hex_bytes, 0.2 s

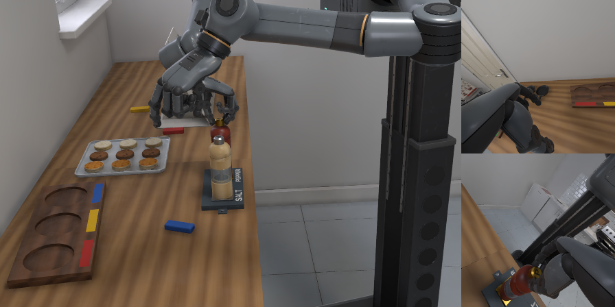R -63 571 1522, 1 100 0, 94 -1 34, 20, tips 17 28 124, 25 65 125, 6 64 125, -13 40 67. L -119 389 1057, -12 98 17, 77 -1 63, 46, tips 17 -4 124, 27 -88 125, 6 -44 75, -13 -40 66. Base. Camera 1610, -2 41 91, 100 6 0

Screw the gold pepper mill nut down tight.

7FA8067FF7FF7FB938F518098817D07FD7C47DF8007D47DC8018007F2800800800800800800864800800800800800800800800800800800800800800800
